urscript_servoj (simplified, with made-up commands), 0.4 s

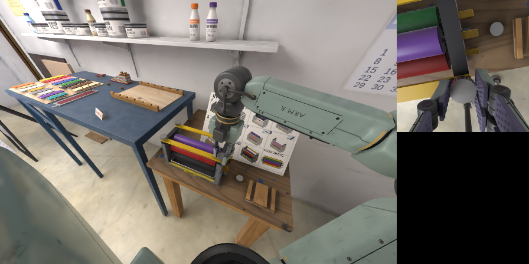R joints 46 113 -64 125 -56 97 91, 529 139 1002, 0 0 -100, -8 -100 0, 28. Torso joints 615. Base. Head 32 39. Camera 229 45 1355, 65 41 -64, 53 -85 0
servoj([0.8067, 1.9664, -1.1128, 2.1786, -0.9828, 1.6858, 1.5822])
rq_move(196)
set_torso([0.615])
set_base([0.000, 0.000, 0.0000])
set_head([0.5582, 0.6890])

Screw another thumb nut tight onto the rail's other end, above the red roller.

servoj([0.8211, 1.9923, -1.1216, 2.1786, -0.9697, 1.6606, 2.5029])
rq_move(255)
set_base([0.000, 0.000, -0.0001])
